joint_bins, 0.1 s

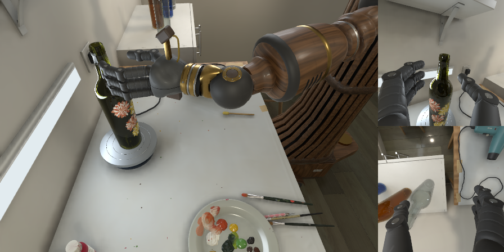R joints 52 0 60 0 -113 -90, 700 -237 314, 0 0 -100, 0 100 0, 126, tips 0 -75 145, 23 74 147, 0 74 147, -23 74 147. L joints 27 29 48 127 -44 -15, 763 438 285, 92 -40 0, -40 -92 1, 68, tips 0 44 145, 23 -41 147, 0 -41 147, -23 -41 147. Torso joints 930. Camera 625 838 516, 1 -69 -73, -100 2 -3

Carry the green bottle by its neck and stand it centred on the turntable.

128 128 127 128 129 128 255 128 128 128 128 128 128 128 128 128 128 128 128 119 133 140 132 131 132 149 128 128 128 128 128 128 128 128 128 128 128 128 128
